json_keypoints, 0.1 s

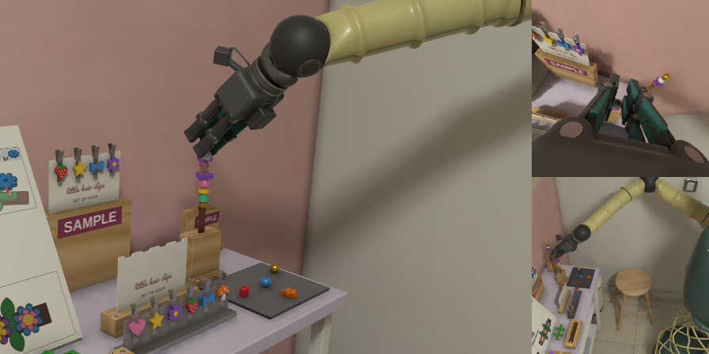R 883 246 239, 65 30 -70, 42 -91 0, 16. Camera -65 674 435, 84 -49 -24, -48 -87 8
{"arm": {"points": [804.6, 209.4, 322.2, 875.2, 262.1, 238.8, 890.3, 229.7, 238.7]}}

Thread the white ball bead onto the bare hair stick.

{"arm": {"points": [804.8, 209.2, 319.9, 876.6, 259.5, 236.5, 889.3, 232.0, 236.4]}}
